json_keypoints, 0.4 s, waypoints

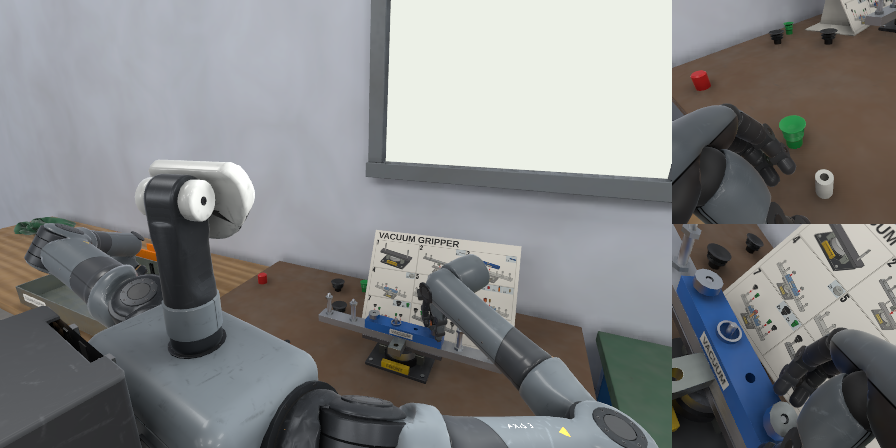R 601 -107 124, 0 -1 -100, 76 65 -1, 43, tips 17 17 123, 26 77 124, 6 77 124, -13 40 66. L 325 613 54, -12 -47 -87, -96 27 -1, 37, tips 17 -20 123, 26 -73 125, 6 -73 124, -13 -40 67. Base. Camera -158 -370 648, 76 56 -31, 59 -81 -1
{"right": {"points": [601.0, -105.6, 243.6, 577.0, -127.0, 123.8, 624.8, -86.2, 123.4], "thumb": [17.2, 17.4, 123.2], "index": [26.3, 76.7, 124.5], "middle": [5.6, 76.8, 124.2], "ring": [-13.1, 40.2, 66.3]}, "left": {"points": [340.3, 669.4, 158.9, 298.0, 620.9, 53.7, 352.8, 605.3, 54.3], "thumb": [17.1, -19.7, 123.3], "index": [25.9, -73.1, 124.6], "middle": [5.6, -73.2, 124.5], "ring": [-13.1, -40.2, 66.9]}, "base": [0.0, 0.0, 0.000]}

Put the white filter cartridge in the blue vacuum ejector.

{"right": {"points": [599.9, -106.0, 243.9, 597.8, -137.1, 123.8, 604.3, -74.5, 124.0], "thumb": [17.1, 17.1, 123.1], "index": [26.5, 77.2, 125.1], "middle": [5.6, 77.3, 124.3], "ring": [-13.4, 40.9, 65.7]}, "left": {"points": [340.5, 669.7, 158.6, 298.3, 621.2, 53.4, 352.9, 605.6, 54.0], "thumb": [17.2, -19.5, 123.3], "index": [26.0, -73.0, 124.9], "middle": [5.6, -73.1, 124.8], "ring": [-13.1, -40.2, 67.2]}}
